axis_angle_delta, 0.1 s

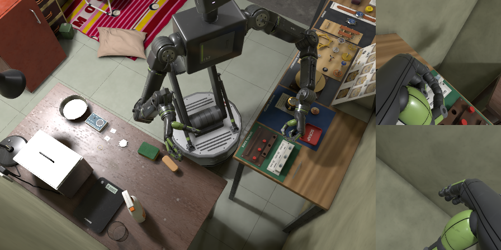R 492 -300 1216, 84 54 -7, 54 -84 6, 96, tips 15 -12 123, 21 106 124, 4 106 125, -13 107 122, -28 104 102. L 518 151 905, 6 -87 -49, -100 -5 -2, 0, tips 18 -39 106, 19 -50 108, 7 -45 63, -10 -43 56, -22 -42 51. Base. Camera 946 -460 2338, -42 15 -90, 40 92 -3

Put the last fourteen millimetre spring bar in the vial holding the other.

right position: 0.0 0.0 0.0; rotation: 0.50 -0.84 0.21 0.1
left position: 1.1 0.8 -1.1; rotation: -0.76 0.11 -0.64 6.0; thumb: 0.2 -0.6 -0.4; index: 0.1 0.4 -0.2; middle: 0.0 0.0 0.0; ring: 0.0 0.0 0.0; little: 0.0 0.0 0.0
base: 0.0 0.0 0.0
